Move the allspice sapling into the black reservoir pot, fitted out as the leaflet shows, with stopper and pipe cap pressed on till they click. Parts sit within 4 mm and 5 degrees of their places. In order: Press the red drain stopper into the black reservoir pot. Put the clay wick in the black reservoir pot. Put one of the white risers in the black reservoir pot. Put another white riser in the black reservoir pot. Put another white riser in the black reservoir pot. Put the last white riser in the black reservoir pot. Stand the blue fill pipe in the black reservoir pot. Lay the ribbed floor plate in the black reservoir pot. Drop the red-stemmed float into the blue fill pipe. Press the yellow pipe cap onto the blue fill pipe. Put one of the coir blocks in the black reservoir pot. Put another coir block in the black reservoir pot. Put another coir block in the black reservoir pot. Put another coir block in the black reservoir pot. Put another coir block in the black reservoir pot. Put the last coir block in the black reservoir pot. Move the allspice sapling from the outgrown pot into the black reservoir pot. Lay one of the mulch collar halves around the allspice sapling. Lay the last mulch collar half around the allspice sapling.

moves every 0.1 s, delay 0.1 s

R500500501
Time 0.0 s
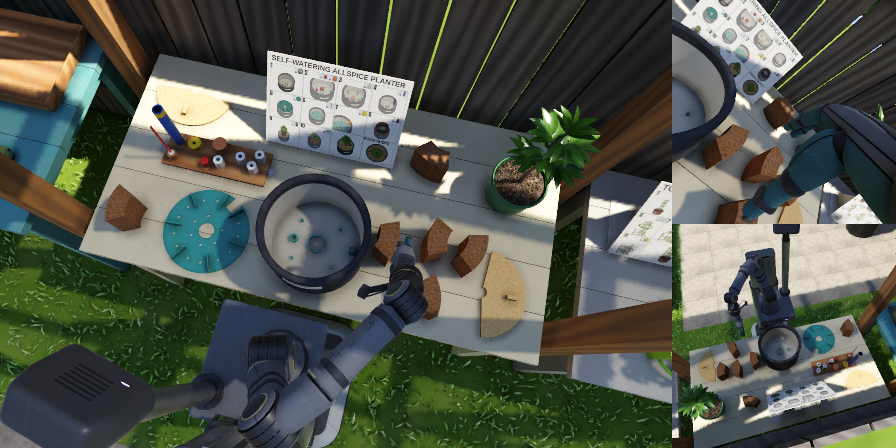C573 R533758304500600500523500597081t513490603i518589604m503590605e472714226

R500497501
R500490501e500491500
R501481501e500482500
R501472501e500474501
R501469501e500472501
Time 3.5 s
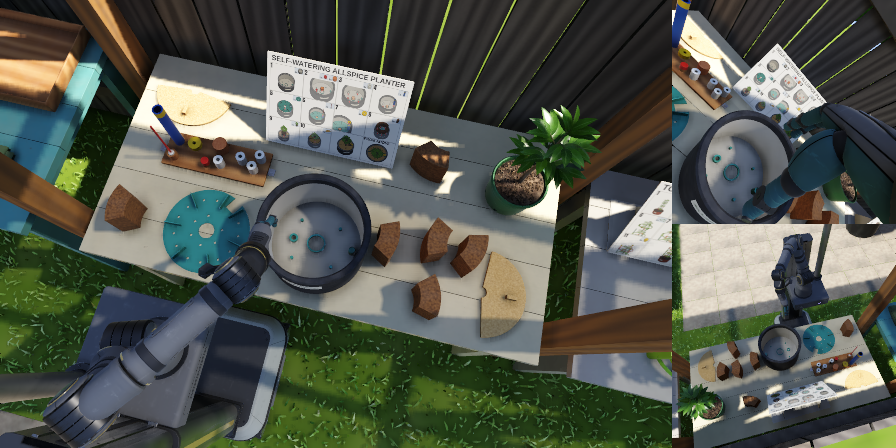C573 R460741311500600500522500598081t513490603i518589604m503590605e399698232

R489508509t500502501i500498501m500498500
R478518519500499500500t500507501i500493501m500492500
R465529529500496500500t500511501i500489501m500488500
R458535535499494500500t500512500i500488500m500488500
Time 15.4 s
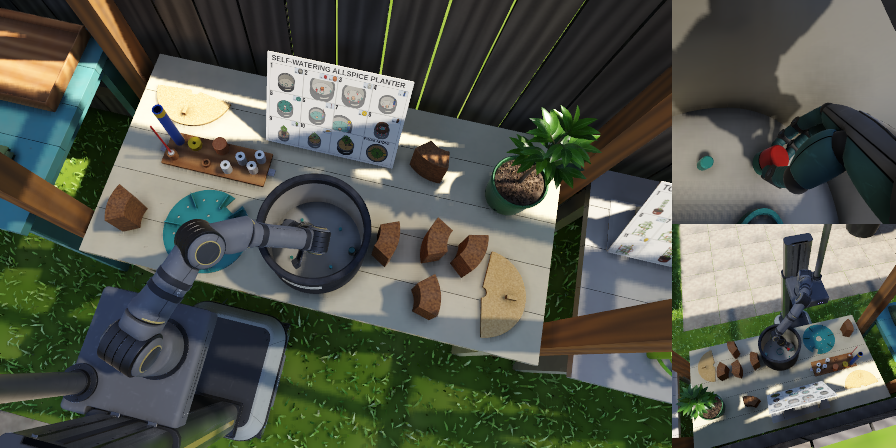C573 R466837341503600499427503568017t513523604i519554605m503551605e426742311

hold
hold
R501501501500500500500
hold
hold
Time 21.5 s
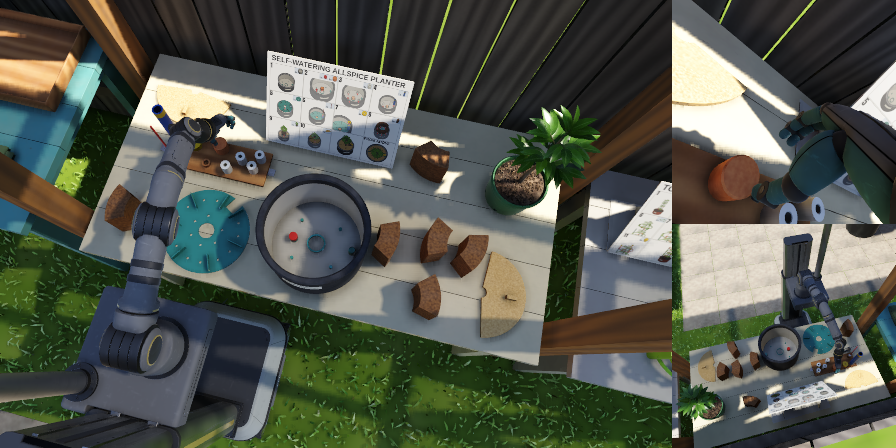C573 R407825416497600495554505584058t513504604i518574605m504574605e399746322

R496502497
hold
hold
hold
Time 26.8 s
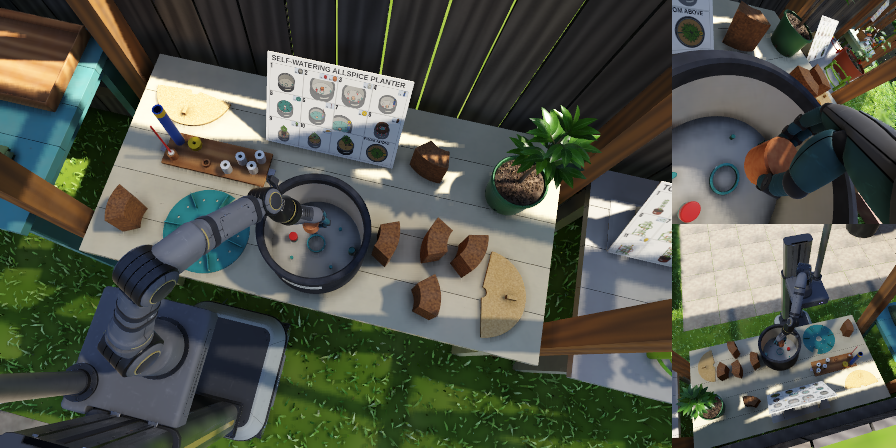C573 R482801338493600500600507497038t513513604i518564605m504565605e417706289

R503571497
R500569499e509536536
R499559500
R499546500500500499500
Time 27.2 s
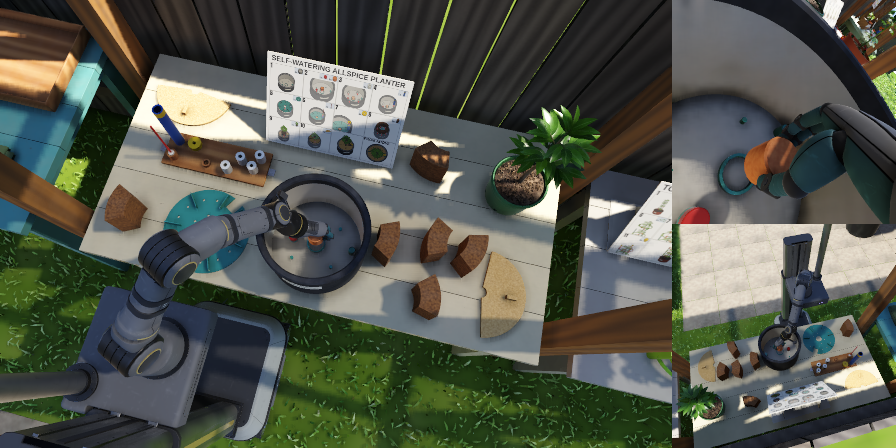C573 R483823337493600500600507495038t513513604i518564605m504565605e421717300

R500527500
R500513500
hold
hold
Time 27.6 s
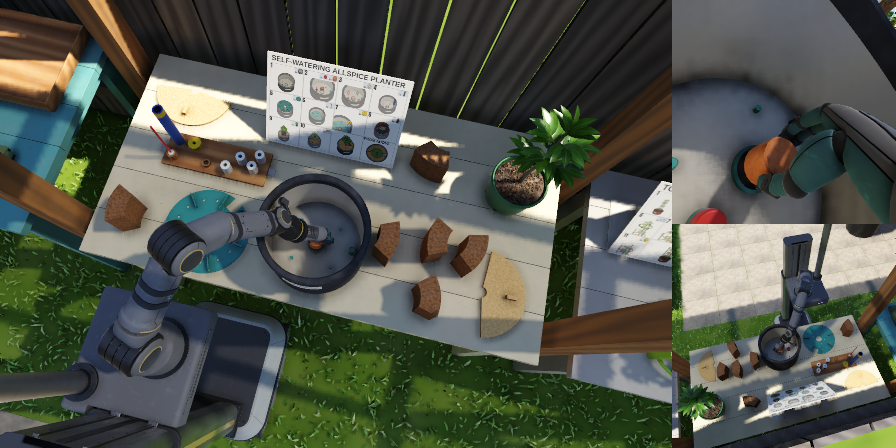C573 R483830337493600500600507495038t513513604i518564605m504565605e421722304

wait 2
R500502500500500501500
R499504500
R499506500
R499506500499500501500
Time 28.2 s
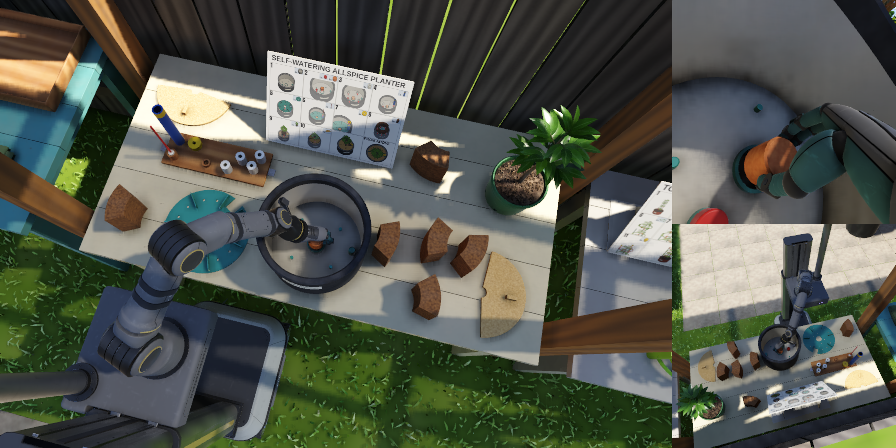C573 R483831337493600500600507495038t513513604i518564605m504565605e422722304

R500507500
R500507500
R500507500
R500507501
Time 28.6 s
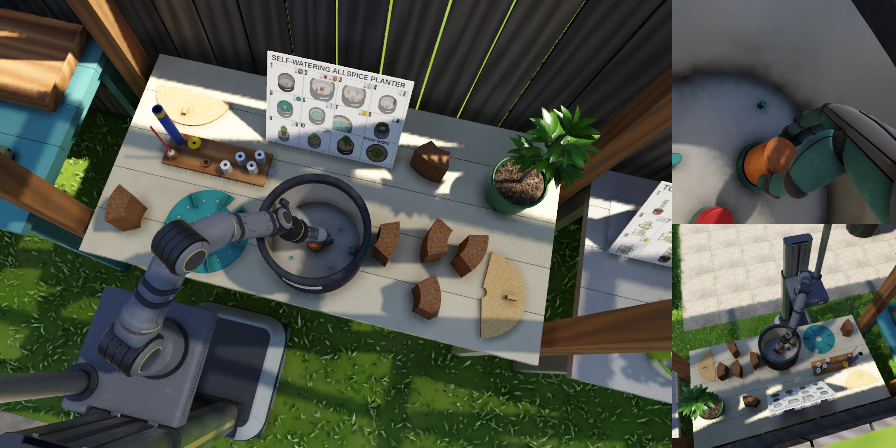C573 R483834337492600499600508495038t513513604i518564605m504565605e422724305

R500506500
R500506500
hold
R500499500
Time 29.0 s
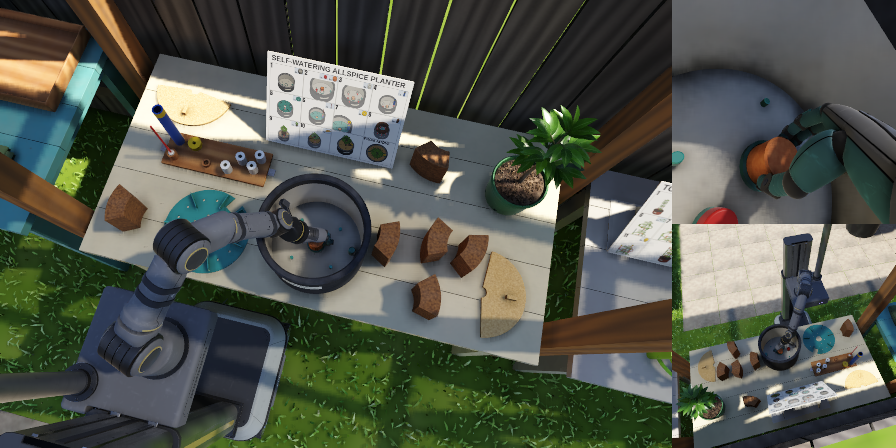C573 R483835337492600500600508495038t513513604i518564605m504564605e422725305

R500499500
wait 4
Rt501511498i500493499m500496499
Rt500503500i500498500m500499500
Rt500499500i500501500m500501500
Rt500499500i500502500m500502500
Rt500498500i500502500m500502500
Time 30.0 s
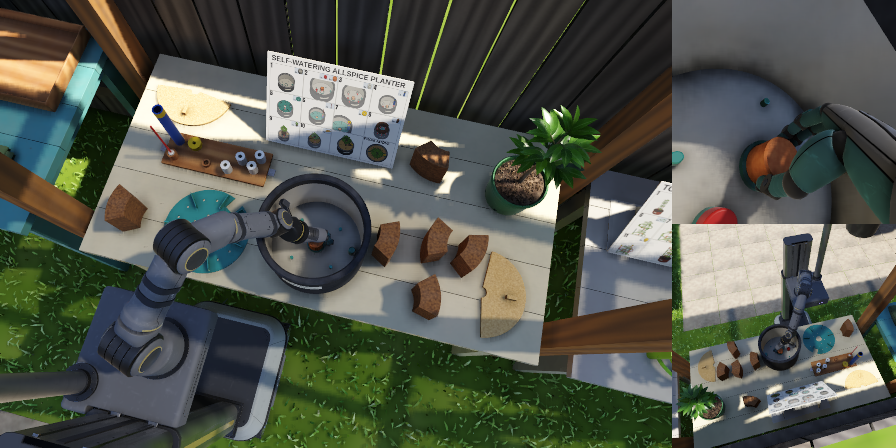C573 R483835337492600499600508495043t513511605i518566605m503566605e422725305

Rt500498500i500502500m500503500
Rt500494500i500507500m500506500
Rt500495500i500506500
hold
Rt500499500
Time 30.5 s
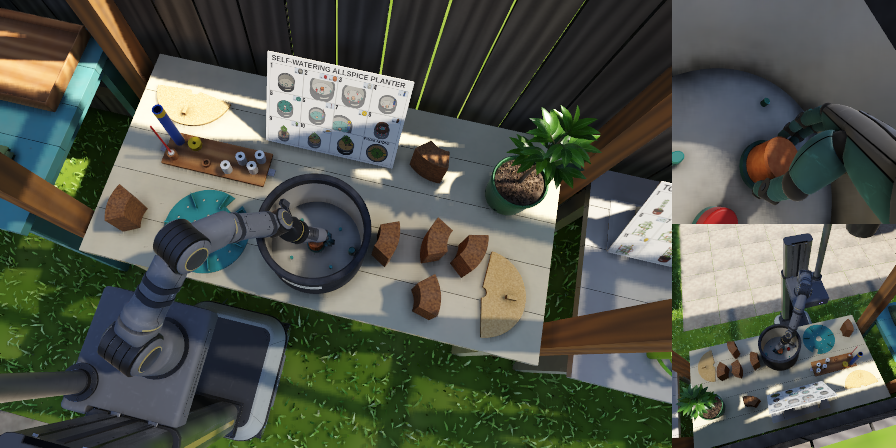C573 R483835337492600499600508495054t512506605i518572606m503572605e422725305

R500496500
R500485500
R500471500
R500456500
R500446500t500504500i500497500m500496500
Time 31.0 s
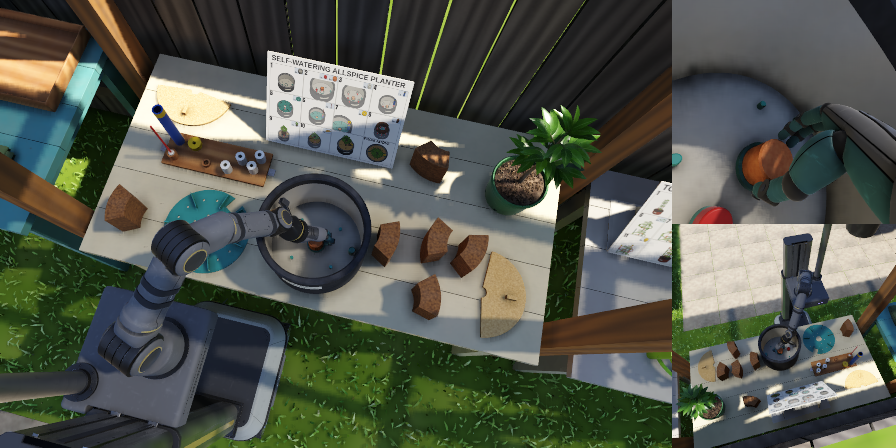C573 R483830337492600500600508495054t512506605i518572605m503572605e422720301

R500440500t500505500i500496500m500495500
R500438500i500496500m500495500
R500438500t500501500i500499500m500499500
R501439502500499500500t500506500i500496500m500498500
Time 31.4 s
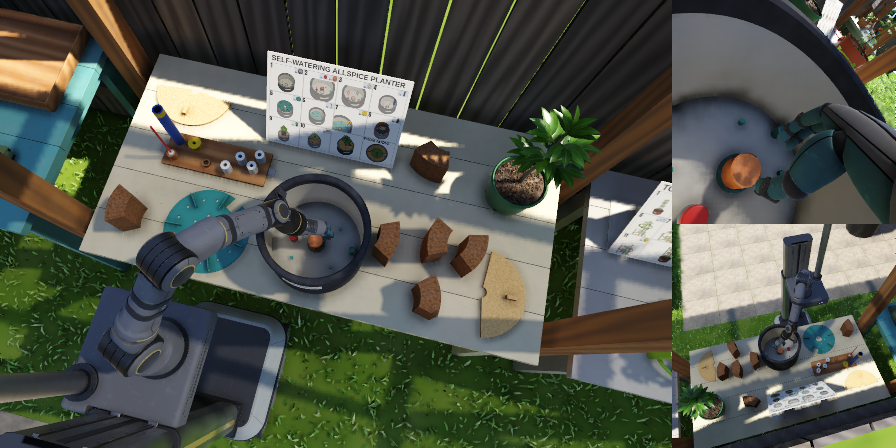C573 R483810337492600500600508495046t513510605i518569605m503568605e419709291

R504439506500497497500t500502500i500498500m500499500
R508441514500493494500t500505500i500496500m500497500e486485486
R513449526501487489500t500499500i500500499m500499500e488492496
R515461539501481486500i500501500m500501500
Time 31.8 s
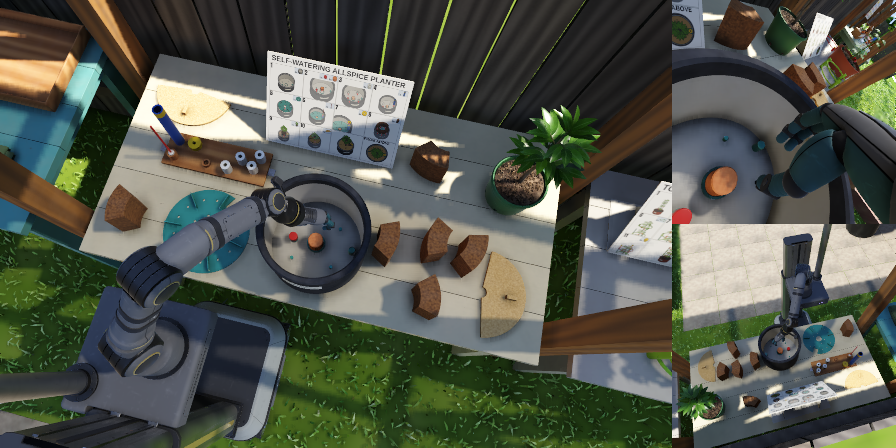C573 R484790340496600500600504500040t513514605i518566605m503566605e415703286

R515474551501475482500i500501500m500501500
R511484559501470481500
R504491565502467481500
R496496568502465482500
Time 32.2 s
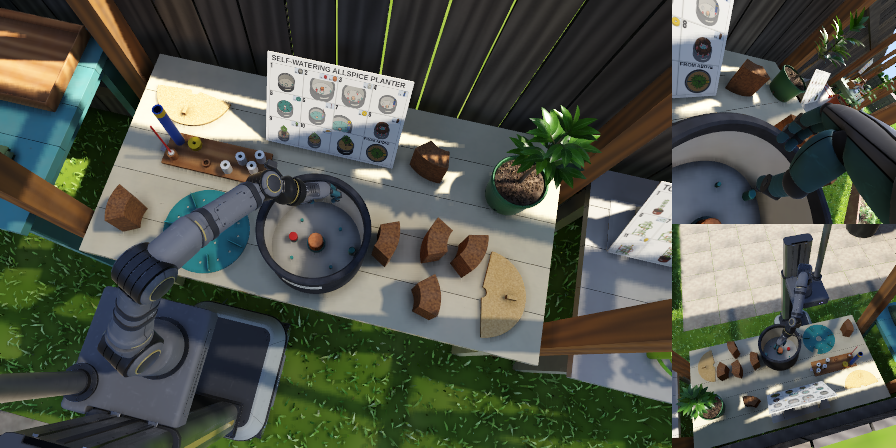C573 R489781356515599503595484528042t512512605i518567605m503567605e415706290

R488500568501464484500
R480503566500464486500
R471507564498463488500
R465510560497463489500e491517525
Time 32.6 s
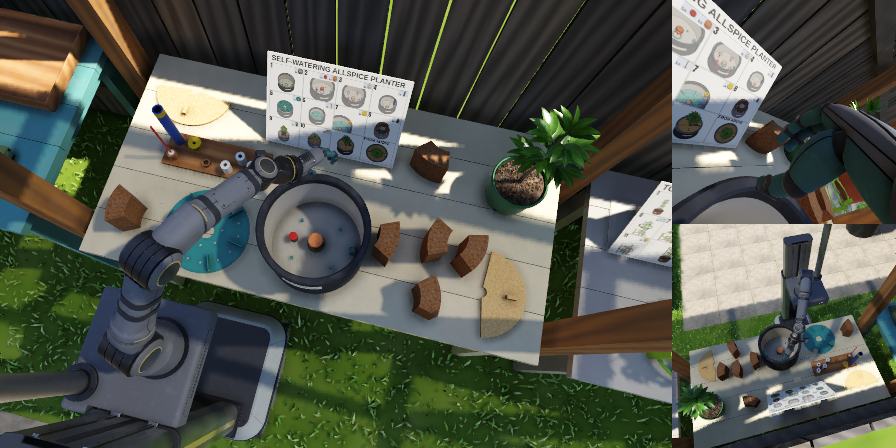C573 R486781379530595513572469562042t512512605i518566605m503567605e414711297

R458515556495462490500e494517522
R453519550494462492500e502517516
R450524543491462493500e507517513
R448527537490463494500e503518514
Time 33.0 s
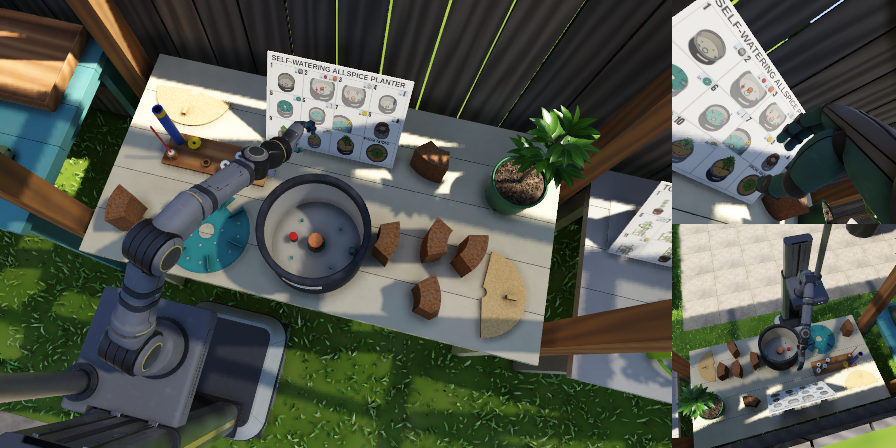C573 R472786397533592521536467587042t512512605i518566605m503567605e413716303

R446531530488464494500e496518518
R445535523486464495500e490520520
R446537514484465495500
R450542506482467494500
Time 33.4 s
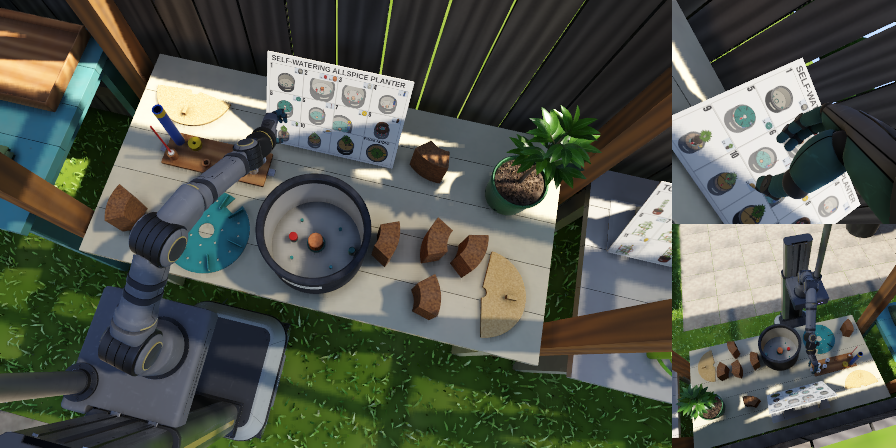C573 R454796406531593521495479598042t512512605i518566605m503567605e411722310

R456549500482471494500
R464555496483475494500
R474557495486482496500
R483553495490488497500
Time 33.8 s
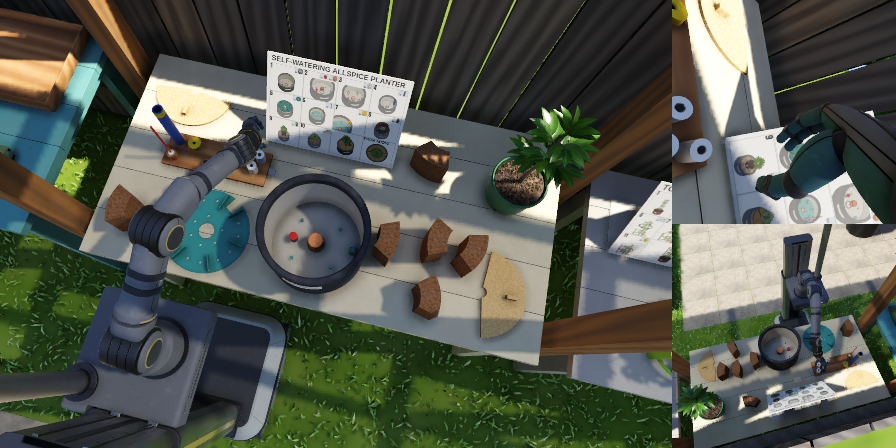C573 R440812406532594513462500593042t512512605i518566605m503567605e408731316

R491542496495493499500
R496528498
R499515499
R500506500500500500500
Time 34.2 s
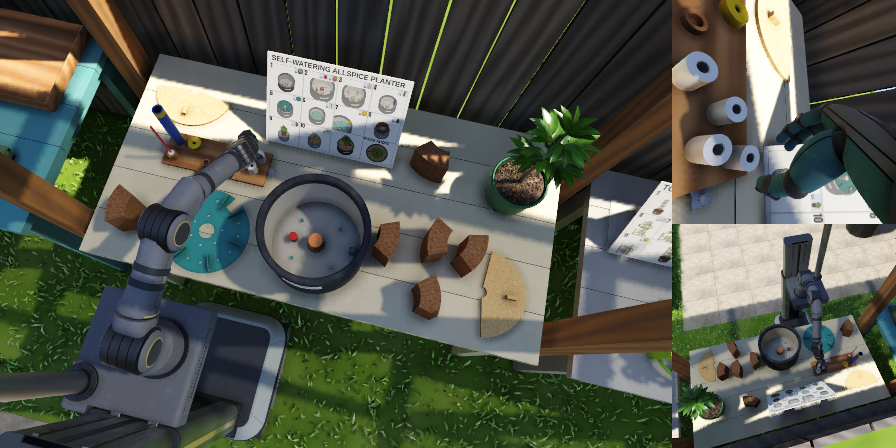C573 R436826405533594510455507589042t512512605i518566605m503567605e409737318

hold
hold
hold
R500509499
R500519499
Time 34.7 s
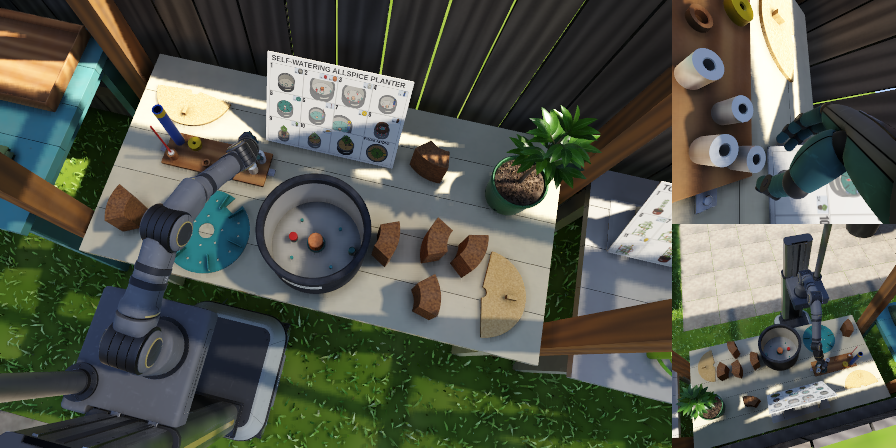C573 R436827405533594509455507589042t512512605i518566605m503567605e409738318

R500526499
R500524500t500503500i500497500m500497500
R501516500t500505500i500495500m500495500
R500509500t500505500i500495500m500495500
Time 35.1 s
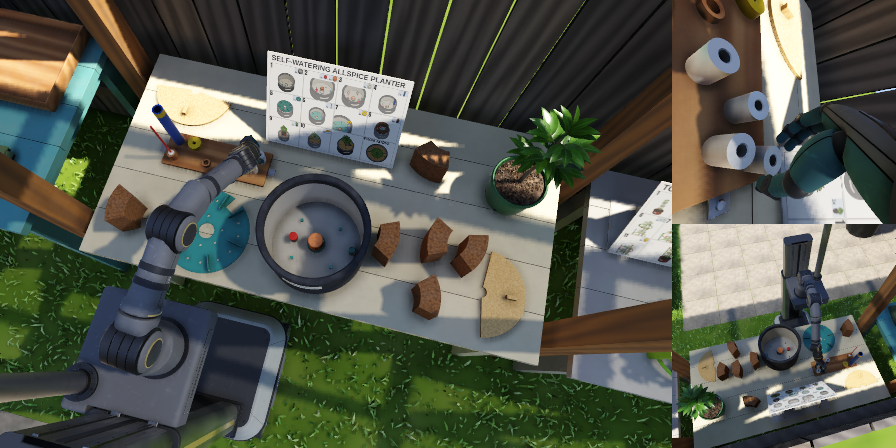C573 R436834405533594509455507589040t512513605i518565605m503565605e410743319

Rt500505500i500495500m500495500
R500501500t500505500i500495500m500495500
Rt500505500i500495500m500495500
Rt500505500i500495500m500495500
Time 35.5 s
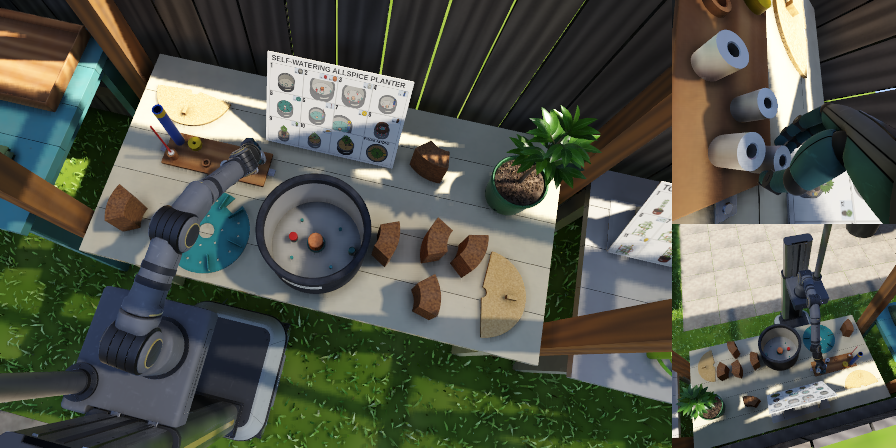C573 R436836405533594509455507589028t513519605i518559605m504559605e411744319

Rt500501500i500499500m500495500
Rt500504499i500498499m500499499
Rt501510498i500495499m500498499
Rt501514496i500492498m500498498
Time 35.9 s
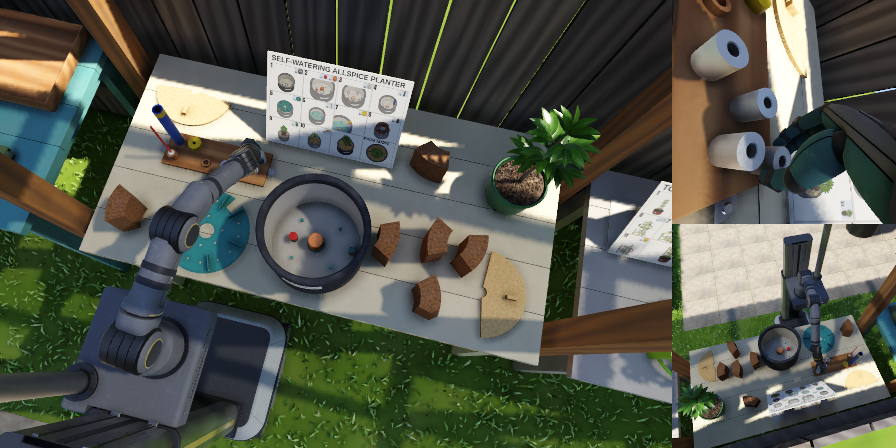C573 R436836405533594510455507589025t513519605i518557605m503557605e411744319

Rt501511498i499494499m500497499
Ri499493499m500496499
Ri499493498m500495499
Rt501511498i500492498
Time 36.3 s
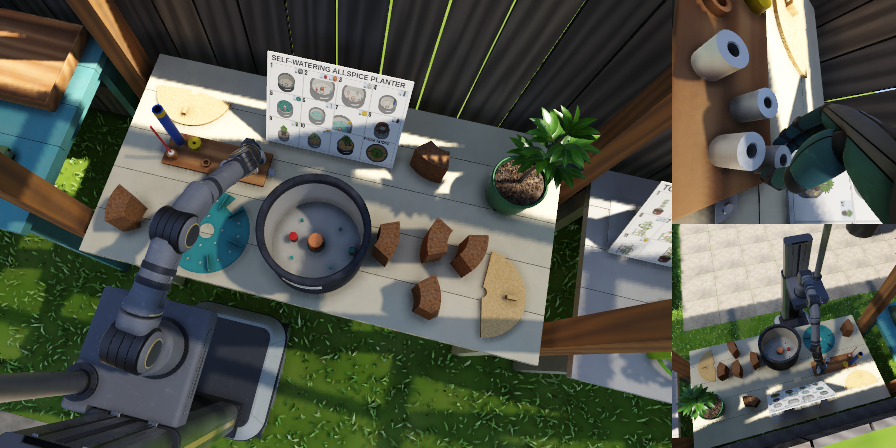C573 R436836405533594510455507589024t513521605i518557606m503557605e411744319

Rt501511497
Rt500512497
R500491500
R500476500t500512497
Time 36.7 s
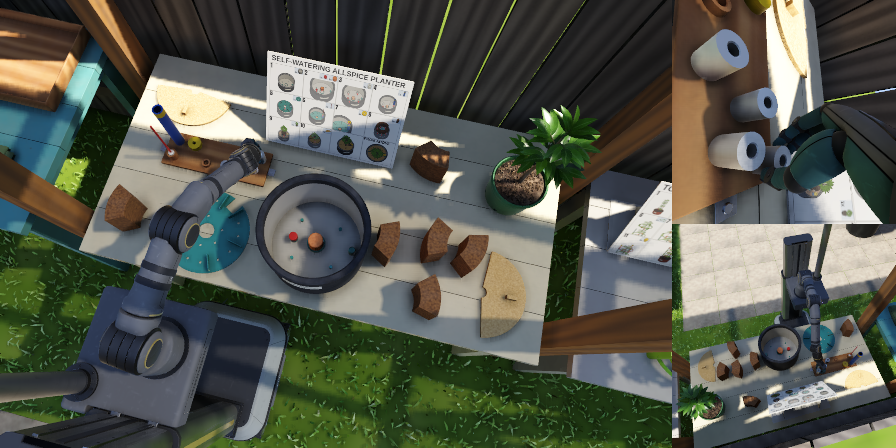C573 R436836405533594509455507589023t513521605i518556605m503557605e411744319

R500458500t501513497
R500443499i499492498
R501434499m501495498e482461491
R501429499t501514496e481462489
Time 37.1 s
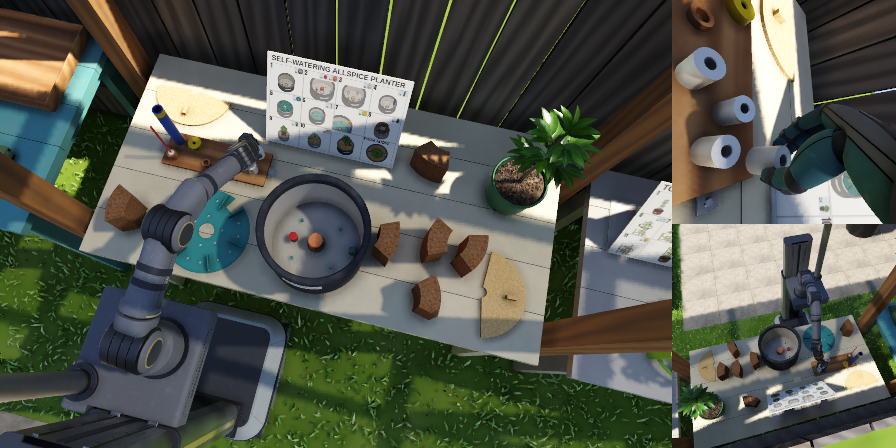C573 R436822405533594510455507589023t512521605i518556605m503557606e408733317

R501428497500503500500i499491497
R502429491499508500500
R505433481500514500500
R508440470500520500500
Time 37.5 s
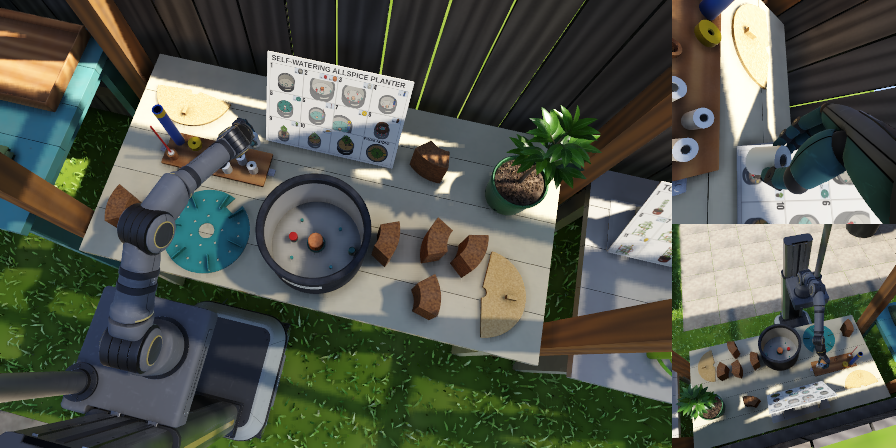C573 R437799404534594508459507591023t512521604i517556605m504557605e401720311

R512450457500525500500
R515463447500529500500
R518475439500530500500
R520487435500530500500
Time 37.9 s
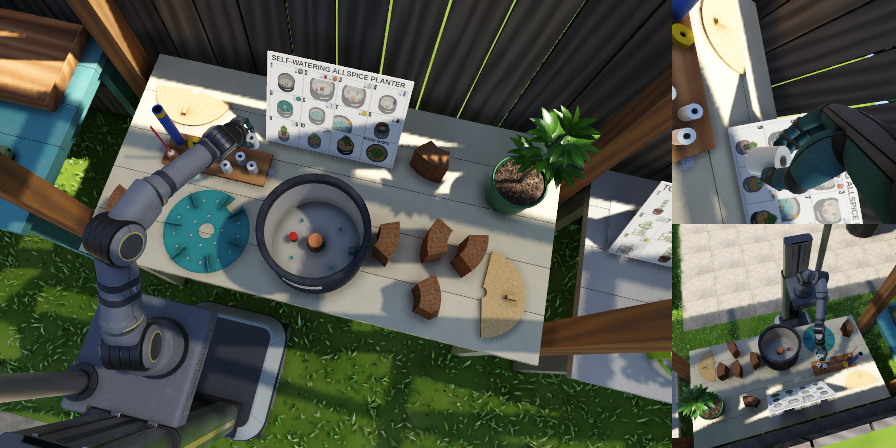C573 R440783389535594499486506599023t512521604i517556605m504557605e392707300

R522494433499530500500
R525498434499531500500e476486477
R529499435499531500500e477492484
R534500438500531500500e480496490
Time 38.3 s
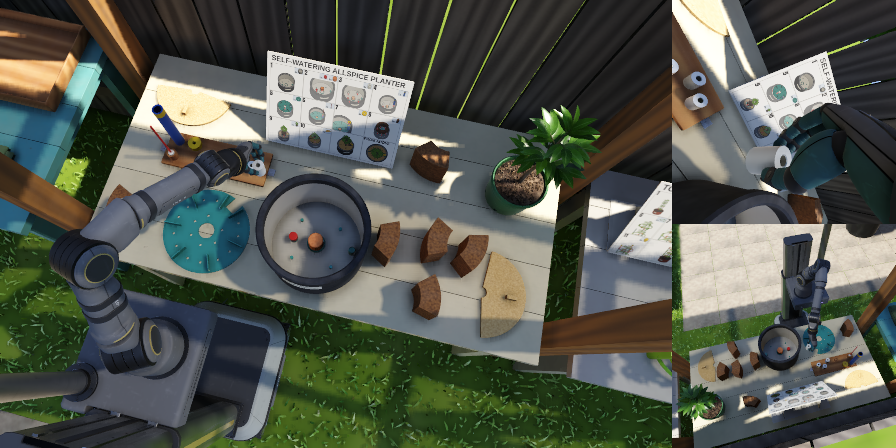C573 R448780367532594488520506598023t512521604i517556605m504557605e385701291

R539500440500530500500e485500497
R543499443499530500500e490504505
R548499446499530499500e495508513
R551499449499530499500e501512520
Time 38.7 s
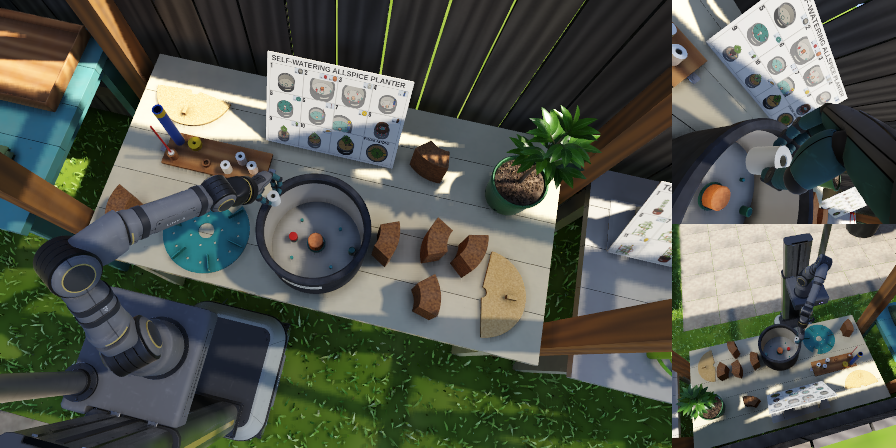C573 R461780348526594478552506586023t512521604i517556605m504557605e382701291

R554501453500530499500
R555505455500530499500
R554515458499530499500
R551527461499530499500
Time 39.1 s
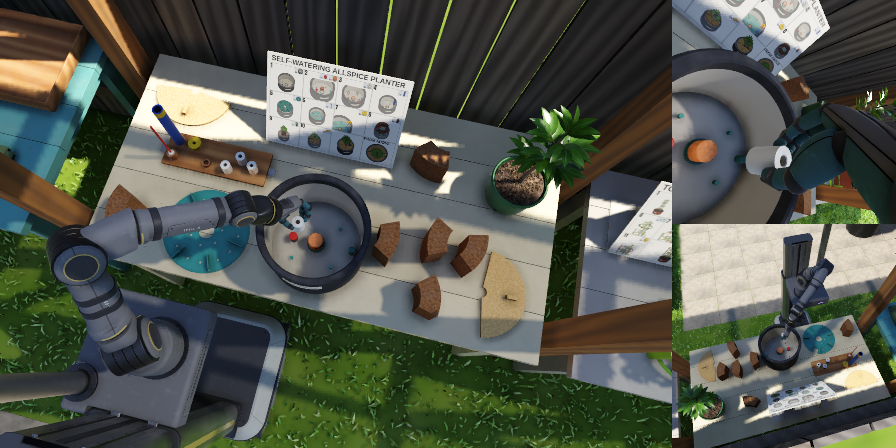C573 R478781332517594471577505563023t512521604i517556605m504557605e386707300

R544540467500528499500
R534553474500524499500
R523562483500518499500
R512568490500511500500
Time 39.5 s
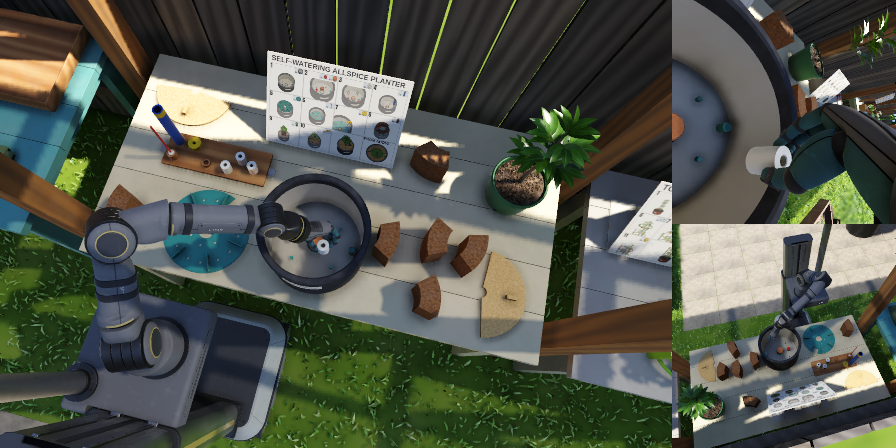C573 R492794321508594466593505536023t512521604i517556605m504557605e395719311

R506570496
R502571498500502500500
R500565500
R499554500
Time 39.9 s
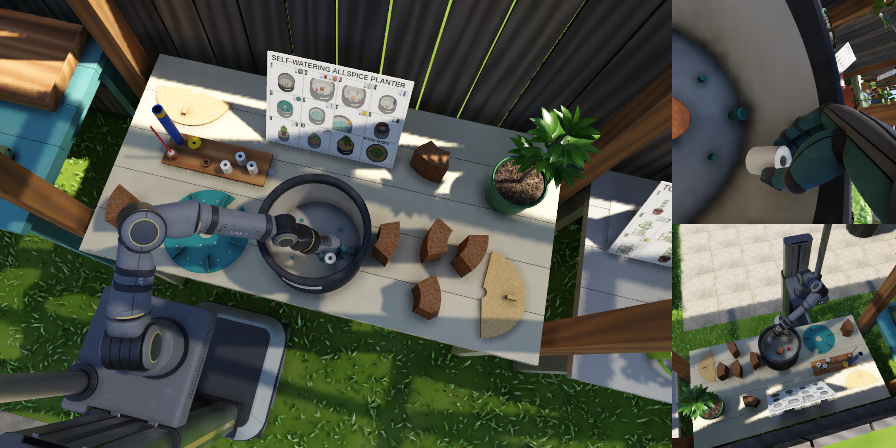C573 R494817320505594465596506529023t512521604i517556605m504557605e402731317

R499537500
hold
hold
hold
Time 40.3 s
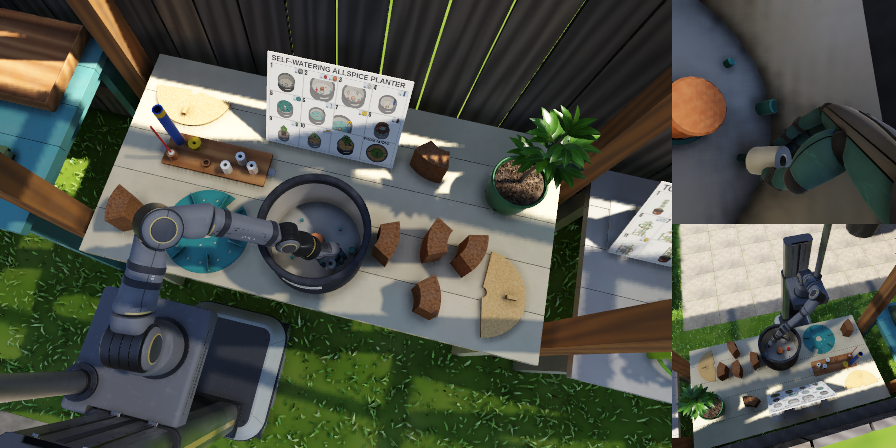C573 R494829319505594465596505529023t512521604i517556605m504557605e405736318

hold
R500500500
R500502501501500500500
R500504501502500500500
R500506501
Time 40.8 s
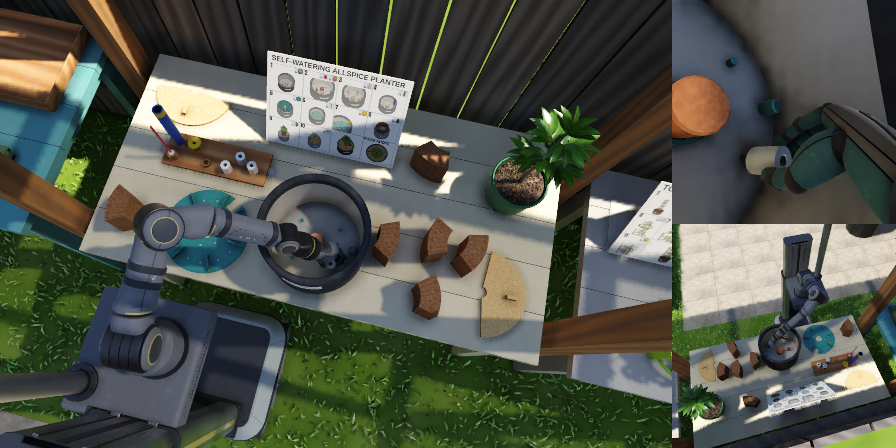C573 R494830320505594466595505529023t512521604i517556605m504557605e406736318

R500507501
R500507501501500500500
R500507501
R500507500
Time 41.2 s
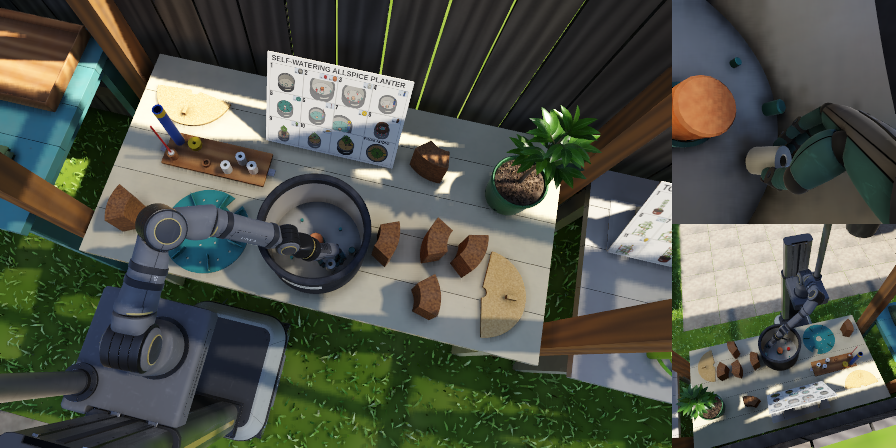C573 R494832320505594468596505529023t512521604i517556605m504557605e407736318

R500507500
R500507500
R500507500
R500507500
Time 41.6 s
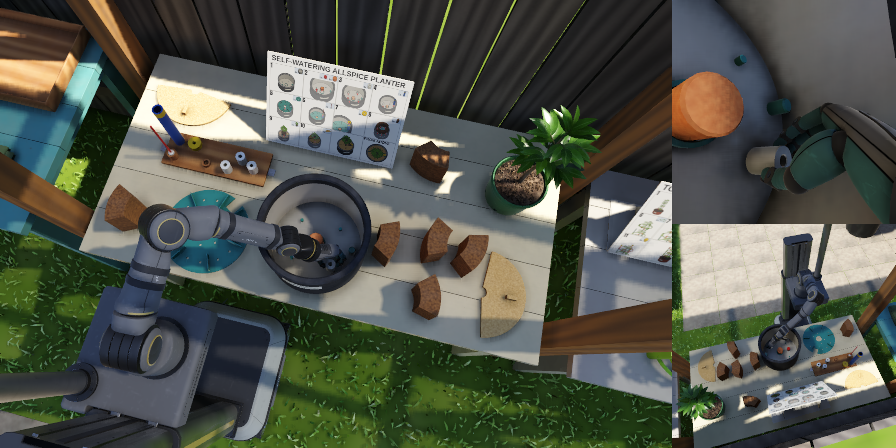C573 R494835320505595468596505529023t512521604i517556605m504557605e408738318

R500506500
Ri500492498m500494498
R500499500
R500499500
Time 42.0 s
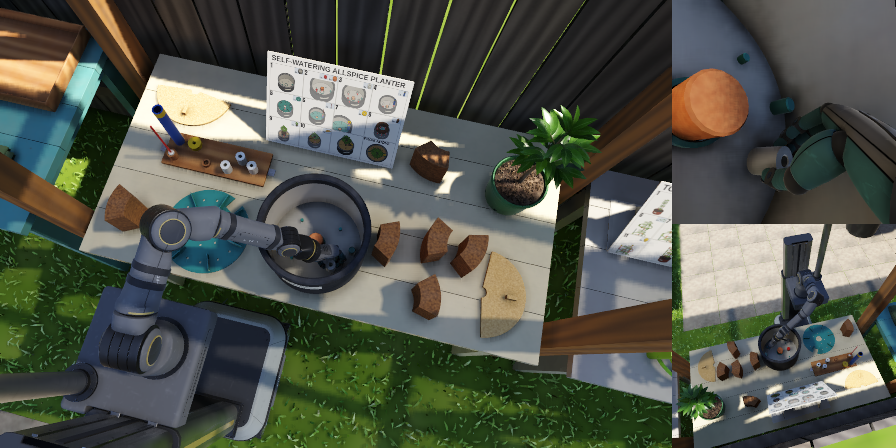C573 R494836320506595468596504529023t512521604i517556605m504556605e408738318

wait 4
Rt501508498i500496499m500497499
Rt500501500i500499500m500499500
Rt500499500i500501500m500501500
Rt500499500i500502500m500502500
Rt500498500i500502500m500502500
Rt500497500i500503500m500503500
Rt500494500i500506500m500506500
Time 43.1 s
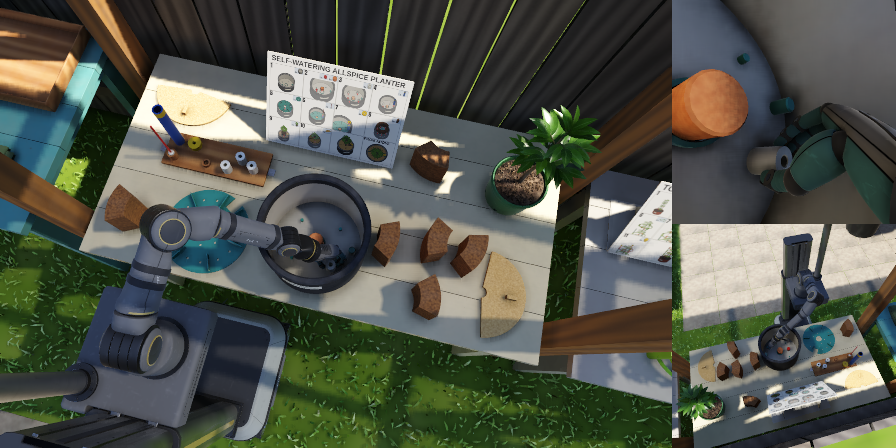C573 R494835320505595468596505529029t512518604i518559605m503559605e408738318

Rt501496500
hold
hold
R500493500
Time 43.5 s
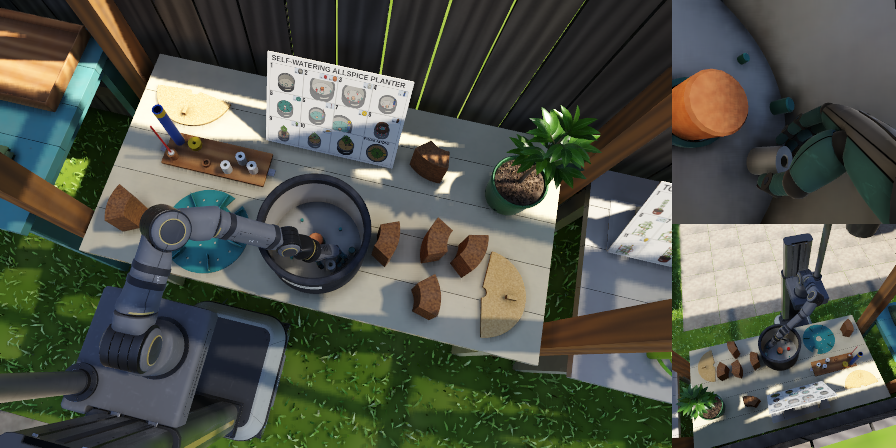C573 R494835320505595468596505529038t513514604i518564605m503565605e408738318

R500478500
R500460500
R500444500
R499434501t500498500i500502500m500502500
